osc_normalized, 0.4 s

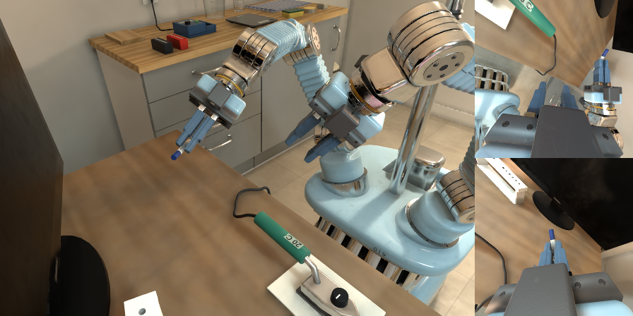R 659 -132 143, 85 10 -52, 41 -73 54, 8. L 534 33 162, 24 -57 -79, 34 -71 62, 32. Camera 894 316 459, -50 -64 -58, -77 64 -4

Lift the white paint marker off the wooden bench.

[-0.057, 0.092, -0.011, -0.240, -0.201, 0.303, 0.99, 0.300, -0.106, 0.027, -0.302, -0.062, 0.194, 0.32]
